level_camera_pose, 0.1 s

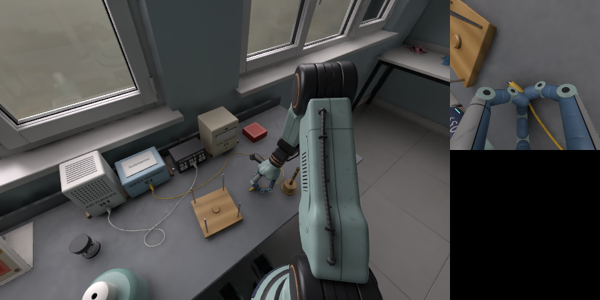R 133 714 428, -46 85 -26, 74 53 42, 0, tips 0 -2 123, 10 0 130, -10 0 130. Base. Camera 720, 0 74 68, 100 0 0
R533679357454585474574553542000t500500500i500500500m500500500 B500500500

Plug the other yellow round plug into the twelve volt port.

R533679357454585474574553542022t500482509i507509503m491509502
